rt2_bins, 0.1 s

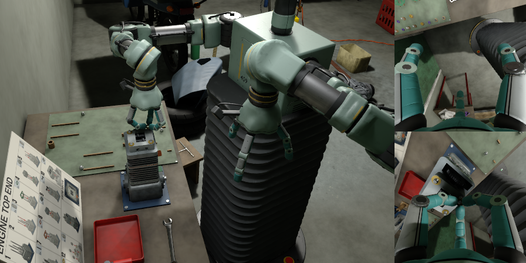R 437 -66 243, 0 0 -100, -99 12 0, 11, tips 0 -14 132, 11 6 132, -11 6 132. L 339 302 386, 0 0 -100, 0 -100 0, 142, tips 0 82 147, 71 -41 147, -71 -41 147. Base. Camera 790 778 971, -41 -66 -63, -86 51 3

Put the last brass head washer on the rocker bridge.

0 128 128 127 128 128 128 255 128 128 128 128 128 128 128 128 128 128 128 128 128 128 128 0 128 128 128 128 128 128 128 128 128 128 128 128
